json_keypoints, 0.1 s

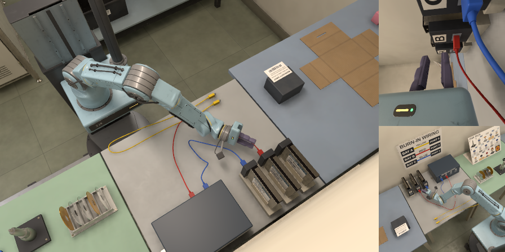R 682 405 948, 87 50 -2, 5 -13 -99, 24. Base. Camera 944 3 1981, -40 22 -89, 54 84 -3
{"arm": {"points": [577.8, 345.6, 951.0, 680.6, 408.3, 970.1, 682.9, 402.5, 926.6]}, "base": [0.0, 0.0, 0.000]}

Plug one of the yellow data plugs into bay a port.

{"arm": {"points": [568.0, 336.1, 962.0, 662.5, 410.1, 983.9, 669.4, 400.9, 941.5]}}
